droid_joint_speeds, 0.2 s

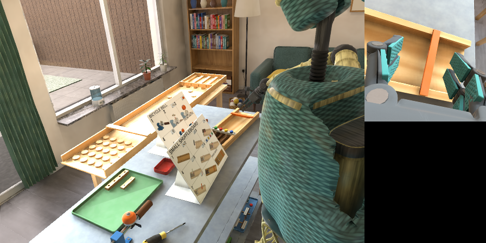R joints 103 55 47 82 112 20 -12, 927 -458 133, 59 27 -76, 43 -90 0, 77. Torso joints 776. Base. Camera -473 705 928, 81 -39 -44, -47 -88 -8

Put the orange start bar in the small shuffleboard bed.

[0.60, 0.18, -0.34, 0.50, -0.39, 0.12, 0.54, 0.00, -0.001, 0.000, 0.000, 0.00]
